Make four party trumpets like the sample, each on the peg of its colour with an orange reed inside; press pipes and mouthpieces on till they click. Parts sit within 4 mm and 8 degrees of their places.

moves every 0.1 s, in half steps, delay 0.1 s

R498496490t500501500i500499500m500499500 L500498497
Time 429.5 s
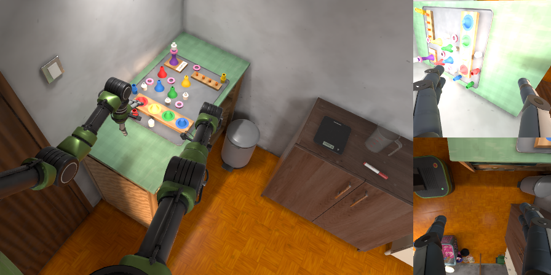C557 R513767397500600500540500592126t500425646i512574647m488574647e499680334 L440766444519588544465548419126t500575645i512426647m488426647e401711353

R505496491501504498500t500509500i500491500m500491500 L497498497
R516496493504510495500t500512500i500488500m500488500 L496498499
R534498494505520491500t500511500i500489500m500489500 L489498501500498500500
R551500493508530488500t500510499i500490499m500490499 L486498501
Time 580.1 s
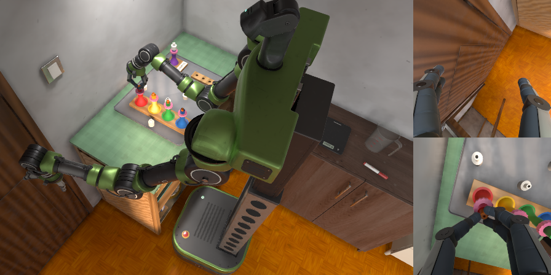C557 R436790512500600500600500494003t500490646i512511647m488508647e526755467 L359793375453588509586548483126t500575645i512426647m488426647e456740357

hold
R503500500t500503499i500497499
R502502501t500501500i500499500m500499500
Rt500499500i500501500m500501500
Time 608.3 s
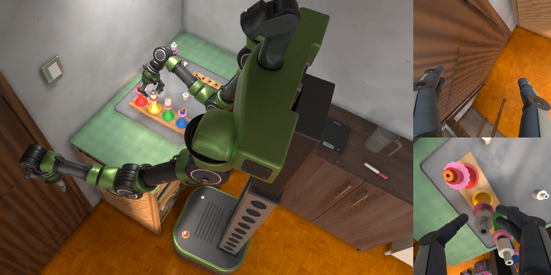C557 R455791503500600500583500555048t500466645i512532646m488532646e537759464 L359793375453588509586548483126t500575645i512426647m488426647e456740357

R501484498
R503470500
R503454500
R503444500
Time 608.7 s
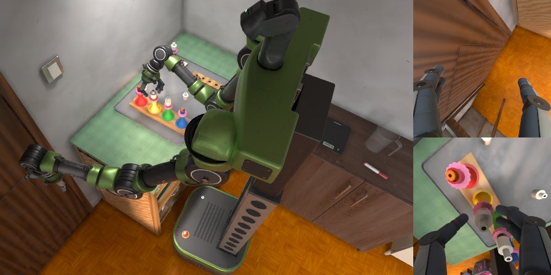C557 R454789503500600500583500555048t500466645i512532646m488532646e536759464 L359793375453588509586548483126t500575645i512426647m488426647e456740357

R503442500
R503448500
R501462498
R501478498
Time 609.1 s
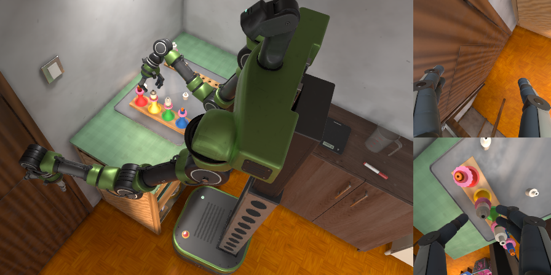C557 R455780503500600500583500555048t500466645i512532646m488532646e534758466 L359793375453588509586548483126t500575645i512426647m488426647e456740357

hold
hold
hold
R497498513500502500500t500504500i500496500m500496500
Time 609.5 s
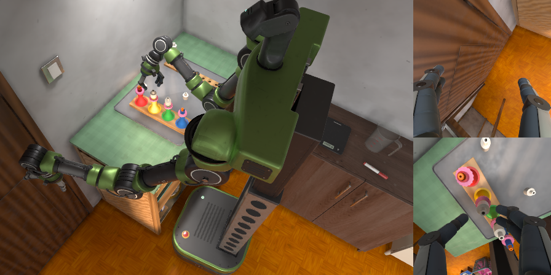C557 R454777503500600500583500555048t500466645i512532646m488532646e533758467 L359793375453588509586548483126t500575645i512426647m488426647e456740357

R488500529500504500500t500505500i500495500m500495500
R477516552500508500500t500505500
R469536571500510500500t500505500i500495500m500495500
R463556584500512500500t500505500i500495500m500495500
